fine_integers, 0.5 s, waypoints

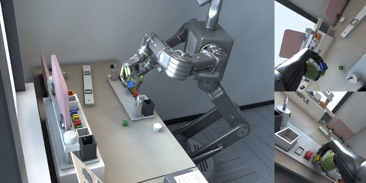R 387 -3 51, 14 4 -99, 93 35 14, 18, tips 14 30 124, 23 63 125, 5 63 125, -10 43 55, -22 42 51. L 429 235 229, -7 37 -93, -98 -18 0, 18, tips 15 -30 124, 24 -63 125, 6 -63 125, -10 -43 56, -22 -41 51. Base. Camera 508 1351 879, -9 -84 -53, -99 4 10
38697,-321,5051,17336,25069,1703,1846,1435,2953,12408,2335,6312,12533,549,6287,12525,-1004,4335,5544,-2186,4178,5081,42912,23545,22865,-21942,18354,4341,1807,1500,-2999,12395,2356,-6333,12506,603,-6278,12530,-1033,-4302,5563,-2184,-4142,5067,0,0,0

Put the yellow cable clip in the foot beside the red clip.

38795,-386,4249,17340,25068,1698,397,1607,5047,11712,2179,5253,12210,530,5427,12170,-1038,4280,5550,-2114,4091,5258,42919,23546,22859,-21944,18356,4337,321,1695,-5006,11697,2236,-5422,12211,568,-5283,12127,-1056,-4334,5541,-2127,-4096,5153,64,12,0
